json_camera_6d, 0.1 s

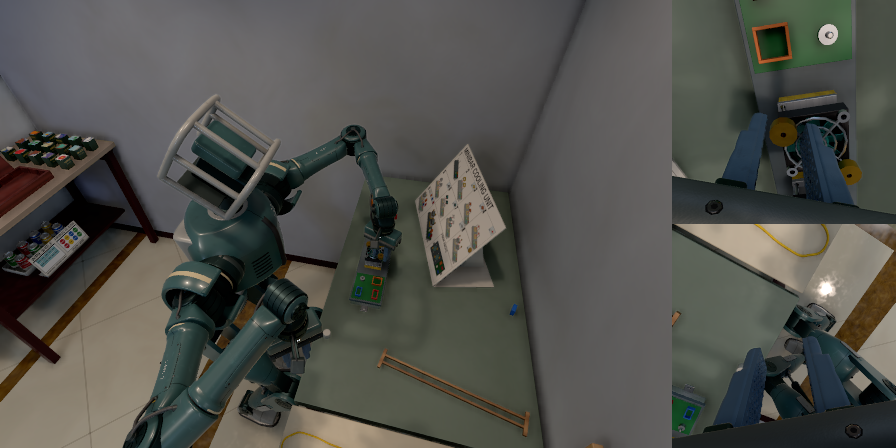R -83 284 772, 2 72 69, -89 33 -32, 31. L 149 103 1198, 3 72 69, -81 -39 44, 28. Base. Camera 1011, -2 -72 -69
{"right": {"position": [-0.083, 0.284, 0.772], "rotation": [0.454, 0.610, -0.649, -0.891, 0.326, -0.316], "gripper": 0.031}, "left": {"position": [0.149, 0.103, 1.198], "rotation": [-0.589, 0.570, -0.573, -0.808, -0.393, 0.439], "gripper": 0.028}, "base": [0.000, 0.000, 0.000]}

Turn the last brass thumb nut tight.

{"right": {"position": [-0.083, 0.284, 0.772], "rotation": [0.454, 0.610, -0.650, -0.891, 0.326, -0.316], "gripper": 0.031}, "left": {"position": [0.149, 0.103, 1.199], "rotation": [-0.265, 0.673, -0.691, -0.964, -0.165, 0.208], "gripper": 0.028}, "base": [0.000, 0.000, 0.000]}
